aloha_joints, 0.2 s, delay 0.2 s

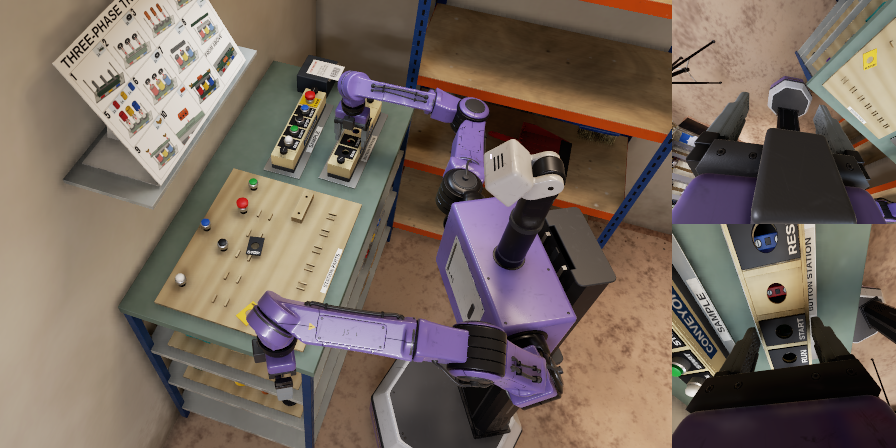R joints 96 120 92 102 -50 -121 -37, 257 -645 83, 0 0 -100, -87 50 0, 72. L joints 148 5 24 61 19 -111 55, 564 161 320, 0 0 -100, 0 -100 0, 94. Torso joints 726. Base. Camera 569 610 1397, -13 -58 -81, -98 18 3
[2.589, 0.088, 0.427, 1.066, 0.340, -1.938, 0.954, 1.00, 1.678, 2.093, 1.599, 1.777, -0.881, -2.105, -0.650, 0.77, 0.726, 0.000, 0.000, 0.000]

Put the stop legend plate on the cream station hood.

[2.588, 0.088, 0.426, 1.065, 0.340, -1.938, 0.953, 1.00, 1.610, 2.048, 1.709, 1.796, -0.791, -2.173, -0.466, 0.77, 0.726, 0.000, 0.000, 0.000]
